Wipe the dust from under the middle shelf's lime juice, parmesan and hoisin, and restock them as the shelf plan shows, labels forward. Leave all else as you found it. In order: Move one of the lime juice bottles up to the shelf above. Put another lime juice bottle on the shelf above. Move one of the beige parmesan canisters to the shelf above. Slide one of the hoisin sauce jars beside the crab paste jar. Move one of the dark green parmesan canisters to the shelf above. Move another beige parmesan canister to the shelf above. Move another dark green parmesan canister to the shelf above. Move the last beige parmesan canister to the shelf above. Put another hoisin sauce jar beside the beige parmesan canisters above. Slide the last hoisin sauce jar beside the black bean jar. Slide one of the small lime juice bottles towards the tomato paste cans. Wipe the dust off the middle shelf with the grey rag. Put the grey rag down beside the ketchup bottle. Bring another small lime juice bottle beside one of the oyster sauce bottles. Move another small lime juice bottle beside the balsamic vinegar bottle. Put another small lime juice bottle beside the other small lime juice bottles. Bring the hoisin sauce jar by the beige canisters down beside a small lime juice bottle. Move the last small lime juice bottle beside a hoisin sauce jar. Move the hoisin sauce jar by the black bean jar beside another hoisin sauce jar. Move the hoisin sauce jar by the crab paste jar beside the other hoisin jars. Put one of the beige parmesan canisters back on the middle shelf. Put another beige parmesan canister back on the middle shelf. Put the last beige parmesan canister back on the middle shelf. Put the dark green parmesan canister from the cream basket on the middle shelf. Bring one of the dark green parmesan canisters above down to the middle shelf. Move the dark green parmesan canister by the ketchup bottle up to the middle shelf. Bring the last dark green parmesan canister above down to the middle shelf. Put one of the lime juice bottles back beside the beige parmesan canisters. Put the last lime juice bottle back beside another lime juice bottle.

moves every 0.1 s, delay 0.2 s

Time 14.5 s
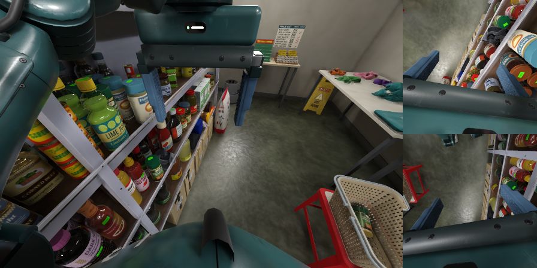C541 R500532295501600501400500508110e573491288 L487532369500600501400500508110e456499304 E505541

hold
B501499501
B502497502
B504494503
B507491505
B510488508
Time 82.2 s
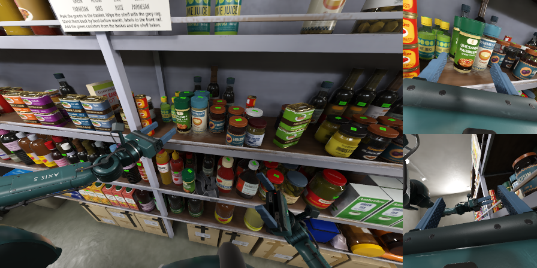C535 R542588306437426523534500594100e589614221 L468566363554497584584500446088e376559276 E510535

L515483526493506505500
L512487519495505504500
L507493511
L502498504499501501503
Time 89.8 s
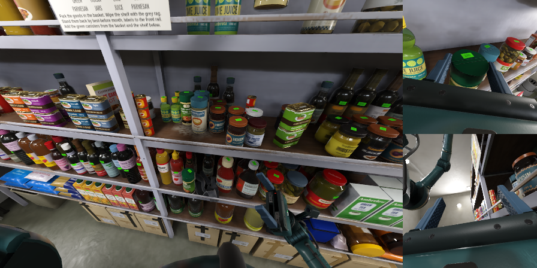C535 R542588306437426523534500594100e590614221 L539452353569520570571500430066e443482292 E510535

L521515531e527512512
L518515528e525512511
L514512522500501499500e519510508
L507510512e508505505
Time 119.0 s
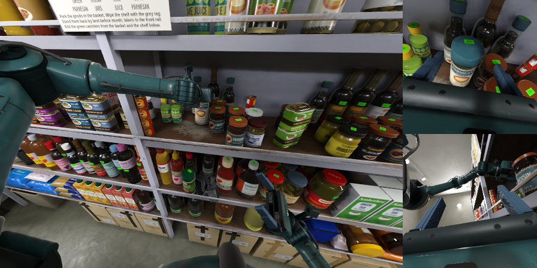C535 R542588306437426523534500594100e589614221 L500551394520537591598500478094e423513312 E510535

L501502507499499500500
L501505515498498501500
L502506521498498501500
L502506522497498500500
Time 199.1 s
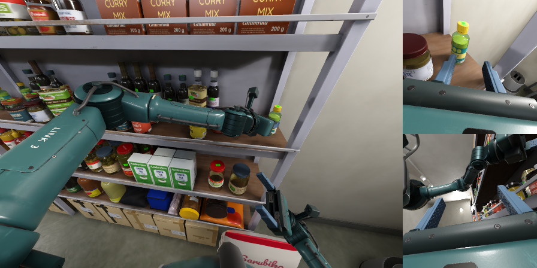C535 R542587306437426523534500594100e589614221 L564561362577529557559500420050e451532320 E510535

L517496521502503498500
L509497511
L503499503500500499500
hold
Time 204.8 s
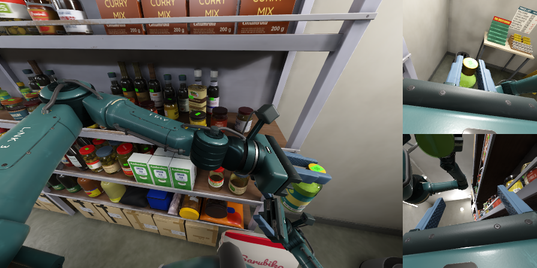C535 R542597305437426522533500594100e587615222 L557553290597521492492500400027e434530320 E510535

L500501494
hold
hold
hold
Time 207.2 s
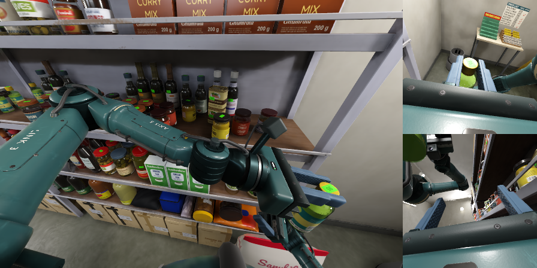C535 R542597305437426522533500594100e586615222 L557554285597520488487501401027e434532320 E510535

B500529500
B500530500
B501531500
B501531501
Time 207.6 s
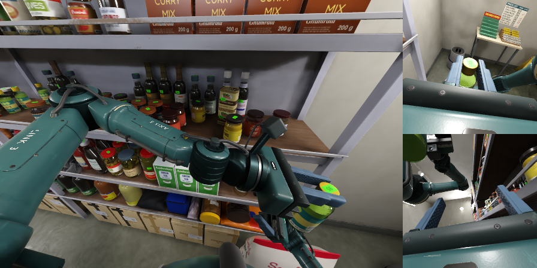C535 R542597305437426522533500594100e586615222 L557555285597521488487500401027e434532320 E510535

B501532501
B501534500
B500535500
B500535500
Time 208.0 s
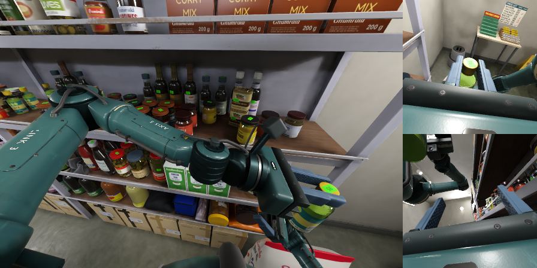C535 R542597305437426522533500594100e585615222 L557555285597521488487500401027e433532320 E510535

B501536500
B501537500
B501538501
B501538501
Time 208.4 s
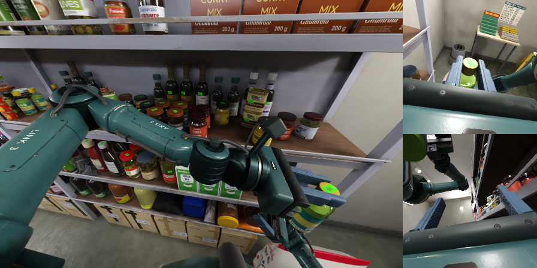C535 R542597305437426522533500594100e587615222 L557555285597521488487500401027e435532320 E510535

B501538500
B501538500
B501539500
B500540500
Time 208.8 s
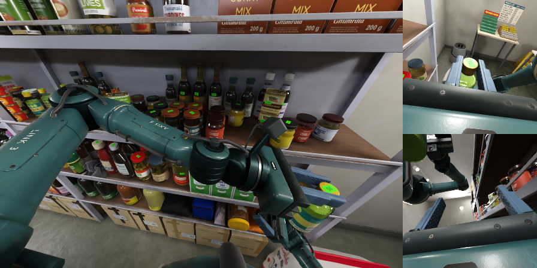C535 R542597305437426522533500594100e585615222 L557555285597521488487500401027e433532320 E510535

B500540500
B501540501
B501540501
B501540500
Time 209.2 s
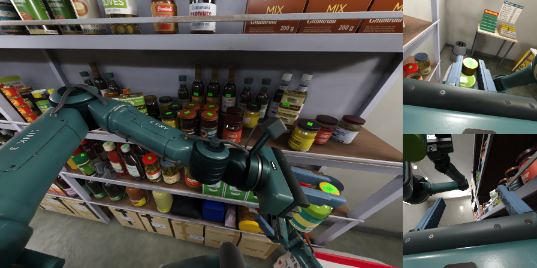C535 R542597305437426522533500594100e585615222 L557554285597520488487501401027e433532321 E510535

B501540500
B501540500
B501540500
B501540500
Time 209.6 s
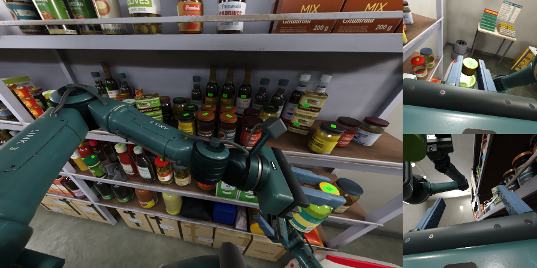C535 R542597305437426522533500594100e585615222 L557554285597520488487500401027e433532321 E510535

B501540501
B501540501
B501539500
B500538500
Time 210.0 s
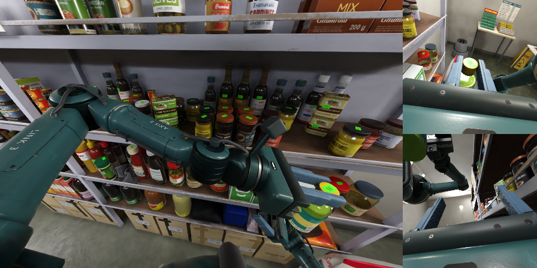C535 R542597305437426522533500594100e585615222 L557555285597520488487500401027e433532320 E510535

B500538500
B501538500
B501537501
B501536501
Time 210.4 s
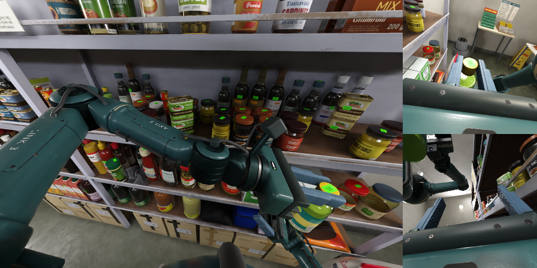C535 R542597305437426522533500594100e585615222 L557554285597521488487501401027e433532321 E510535

B501536500
B501535500
B501534500
B500533500
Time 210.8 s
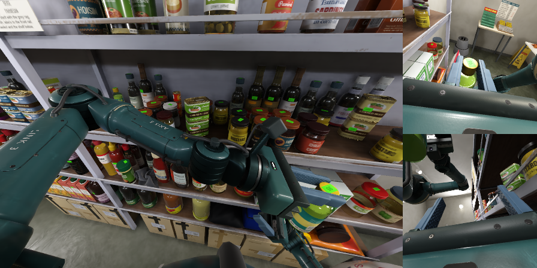C535 R542597305437426522533500594100e587615222 L557554285597520488487500401027e435532320 E510535

B500533500
B501532501
B501530501
B501529500
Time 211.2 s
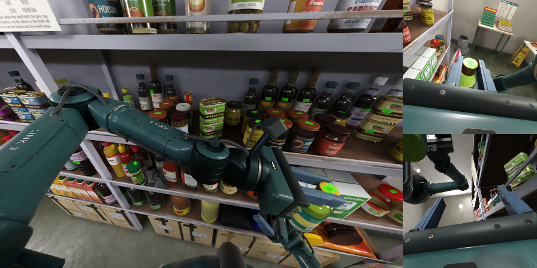C535 R542597305437426522533500594100e586615222 L557554285597521488487501401027e433532321 E510535

B500528500
B500527500
B501526500
B501525500
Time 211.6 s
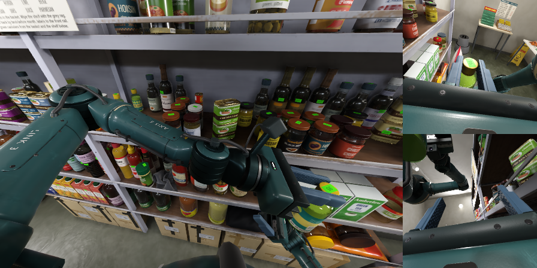C535 R542597305437426522533500594100e586615222 L557555285597520488487500401027e434532320 E510535

B500524500
B500522500
B501521500
B501520500
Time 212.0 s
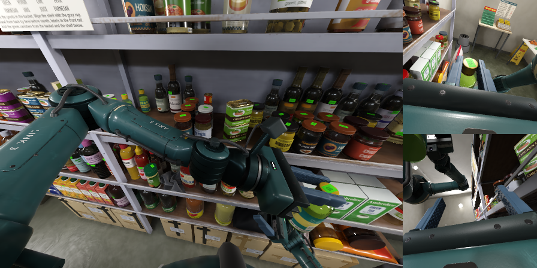C535 R542597305437426522533500594100e586615222 L557555285597520488487500401027e434532320 E510535

B500518500
B500516501
B500515501
B500514500
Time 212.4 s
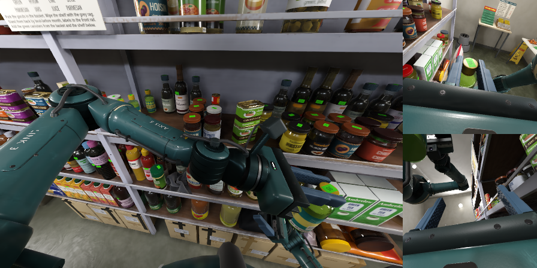C535 R542597305437426522533500594100e587615222 L557554285597520487487500401027e435532320 E510535

B501513500
B501511500
B500509500
B500508500
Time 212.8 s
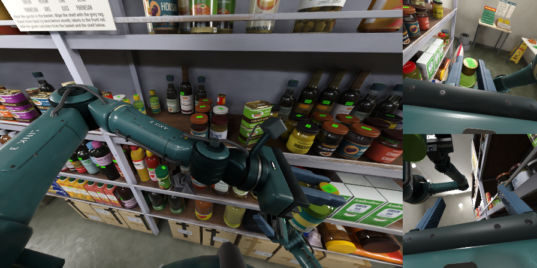C535 R542597305437426522533500594100e587615222 L557554285597520488487501401027e435532320 E510535

B500506500
B500505500
hold
B500501500
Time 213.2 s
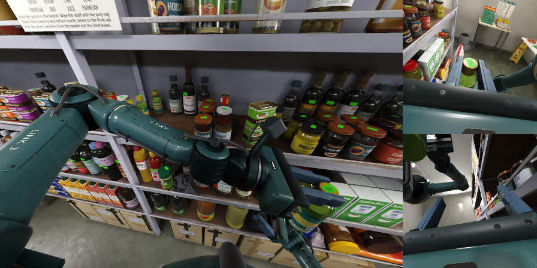C535 R542597305437426522533500594100e587615222 L557554285597520488487500401027e435532320 E510535

hold
hold
hold
L494499506500497500500
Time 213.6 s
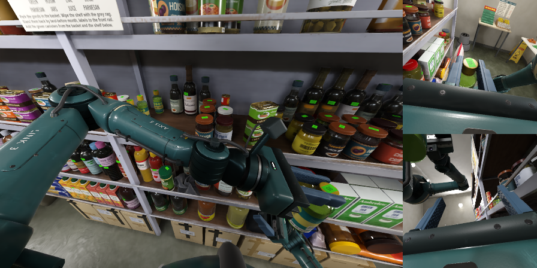C535 R542597305437426522533500594100e587615222 L557555285597521488487500401027e435532320 E510535

L488498514500494500500
L480497522500491500500
L474497529500489500500
L469497535500486500500
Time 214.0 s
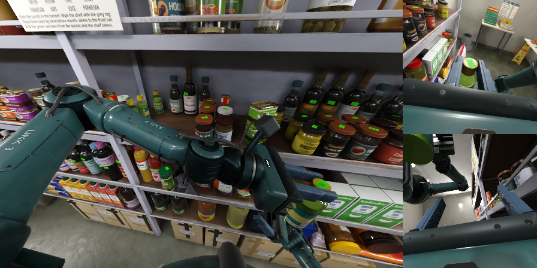C535 R542597305437426522533500594100e587615222 L553554289598521494493500400027e429531319 E510535

L466496538500484500500
L464495540500483500500
L463495540500483500500
L463493540500483500500
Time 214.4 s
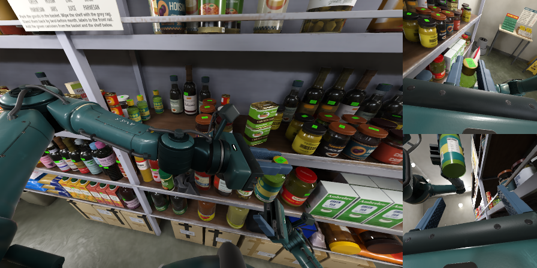C535 R542597305437426522533500594100e587615222 L539552305597521515516500401027e411530313 E510535

L463492539500483500500
L463492539500483500500
L463493538500482500500
L465494533500483500500
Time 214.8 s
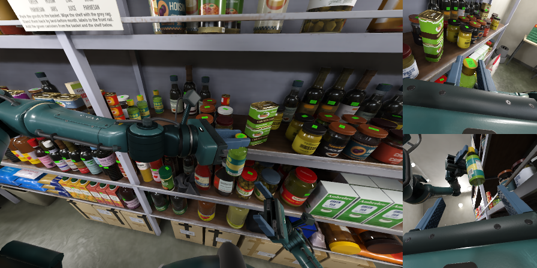C535 R542597305437426522533500594100e587615222 L522549322589521540541500409027e397529303 E510535

L468495528500485500500
L473496524500487500500
L477497521500488500500
L480498519500488500500
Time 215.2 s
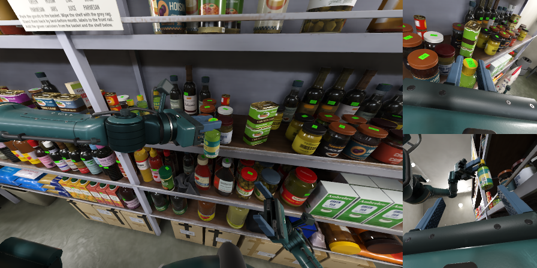C535 R542597305437426522533500594100e587615222 L507547336577521560562500421027e390529296 E510535

L481499518500489500500
L480499519500489500500
L480499519500489500500
L482500518500489500500
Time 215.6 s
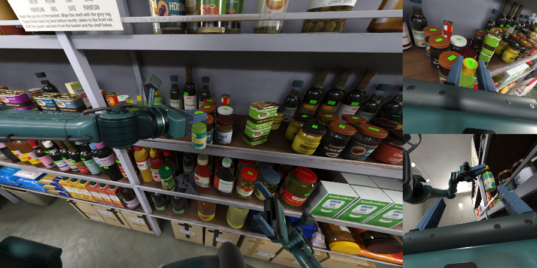C535 R542597305437426522533500594100e587615222 L497546345566521573574500433027e387530294 E510535

L484500518500489500500
L485500519500489500500
L486501519500489500500
L486502520500489500500
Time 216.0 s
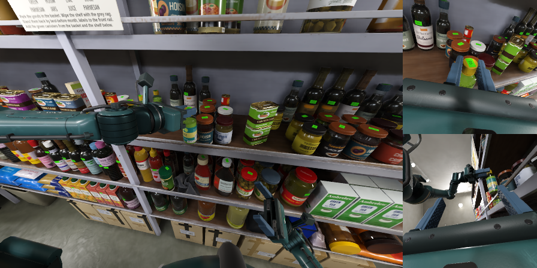C535 R542597305437426522533500594100e587615222 L489546353552521583585500447027e387530294 E510535

L486502522500488500500
L485502527500486500500
L484504532500484500500
L483505536500483500500
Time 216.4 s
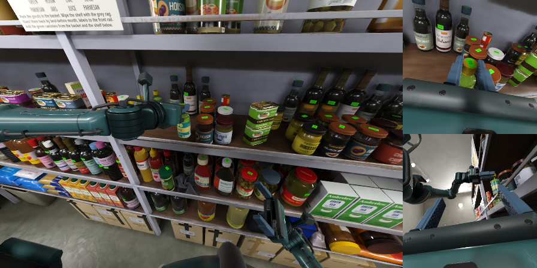C535 R542597305437426522533500594100e587615222 L483547363537521591593500463027e391530298 E510535

L483505537500482500500
L485505538500481500500e524497519
L486505539500481501500e526497519
L486506539500482501500e528499518
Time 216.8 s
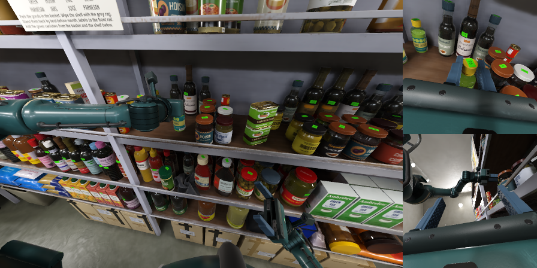C535 R542597305437426522533500594100e587615222 L475550379511521597599499489027e400530305 E510535

L486506539500482500500
L488505538500483500500
L490505534500485500500
L492505527500488500500
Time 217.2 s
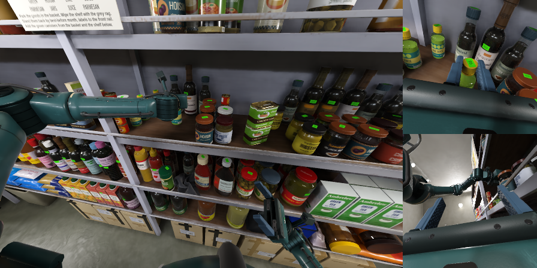C535 R542596305437426522533500594100e587615222 L469552396484521596599500517026e413530313 E510535

L494503520501491500500
L497501510
L500500502500499500500
hold
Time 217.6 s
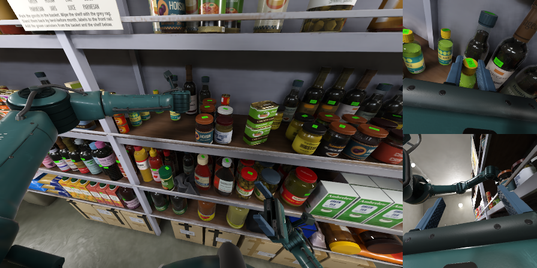C535 R542596305437426522533500594100e587615222 L466554407468521592594500533027e421532317 E510535

L500499500
hold
hold
hold
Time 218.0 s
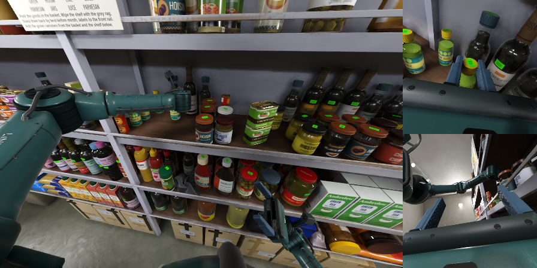C535 R542596305437426522533500594100e587615222 L466554407467521592594500533027e421532317 E510535

L499501506500498500500
L497502512501496500500
L496504514501494500500
L496506513500494500500
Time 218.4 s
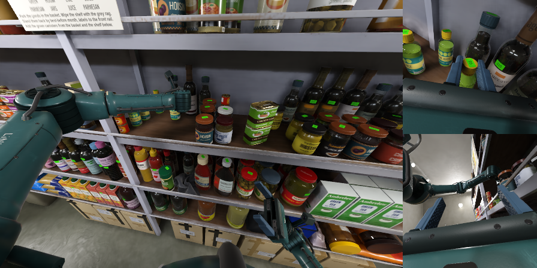C535 R542596305437426522533500594100e587615222 L465554409465521591594500535027e424533318 E510535

L498507508
L499507503500499500500
L499505500
L500503499500500500524
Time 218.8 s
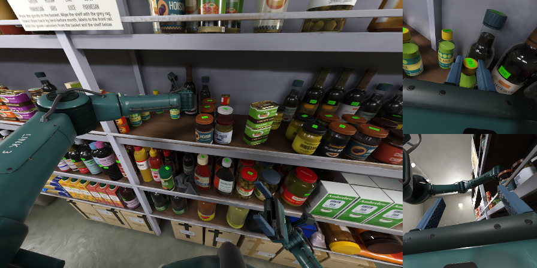C535 R542596305437426522533500594100e587615222 L464557414460521589591500541027e428535319 E510535

hold
hold
hold
L500499500
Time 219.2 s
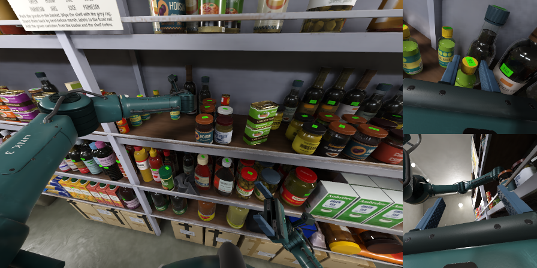C535 R542596305437426522533500594100e587615222 L464558414460520589591500541046e428535319 E510535

hold
hold
hold
L497492502497502499500
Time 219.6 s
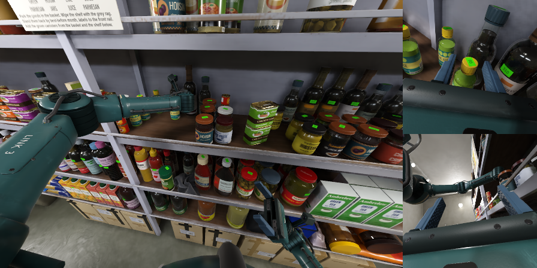C535 R542596305437426522533500594100e587615222 L464558414460521589591500541051e428535319 E510535

L493485503495504498500
L487483504494505497500
L482486504492505497500
L478492506491505497500e481490492
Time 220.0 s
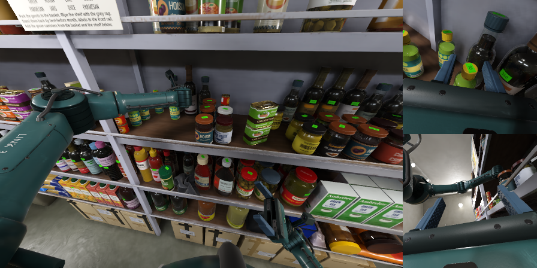C535 R542596305437426522533500594100e587615222 L462554415463526589593500538051e423532318 E510535

L476496508492506497500e482493493
L475501512492506497500e485497494
L476505515491505497500
L479509517492505498500
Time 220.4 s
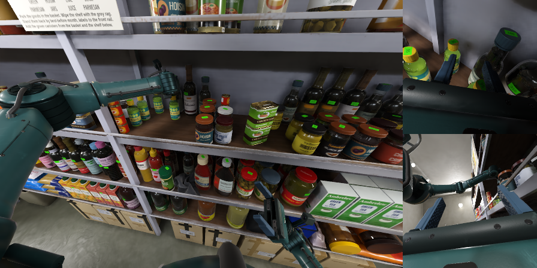C535 R542597305437426522533500594100e587615222 L452551418472539588595500530051e416530314 E510535

L483510517493504498500
L490505511496502499500
L497501503
hold
